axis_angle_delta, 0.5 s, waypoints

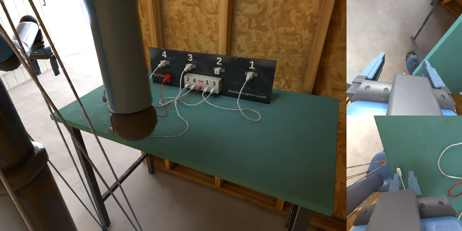R 320 -39 72, 13 31 -94, 92 -39 0, 22. L 557 407 132, 0 0 -100, 0 -100 0, 94. Base. Camera -411 -448 546, 82 21 -53, 21 -98 -7

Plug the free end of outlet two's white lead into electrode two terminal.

right position: -1.6 1.2 -2.2; rotation: 0.07 0.05 1.00 4.8
left position: 0.0 0.0 0.0
base: 0.0 0.0 0.0
